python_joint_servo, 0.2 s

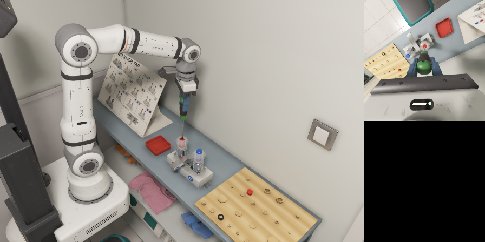R joints 13 1 110 0 72 -166, 447 -86 1162, -4 1 -100, 44 90 -1, 31. Torso joints 513. Base. Camera -249 -807 1873, 54 57 -62, 74 -68 2
arm.servo_j([0.220, 0.020, 1.915, 0.004, 1.248, -2.904])
arm.gripper.move(0.031)
torso.move(0.513)
base.move(0.000, 0.000, 0.000)

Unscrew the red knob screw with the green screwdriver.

arm.servo_j([0.227, 0.016, 1.908, 0.016, 1.256, -2.608])
arm.gripper.move(0.022)
